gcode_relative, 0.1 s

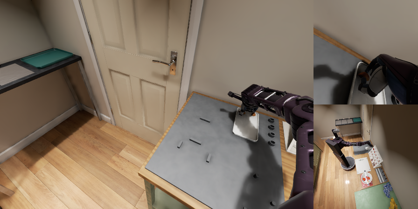R 534 -578 15, 0 0 -100, 48 -88 0, 6, tips 15 25 91, 15 50 91, 5 36 57, -8 34 52, -18 33 47. Base. Head -14 41. Camera 133 -24 530, 73 -18 -66, -24 -97 0

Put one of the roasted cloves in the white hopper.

G91 G1 X0.1 Y-0.3 Z8.1 A0.0 B0.0 C0.0 S0.0
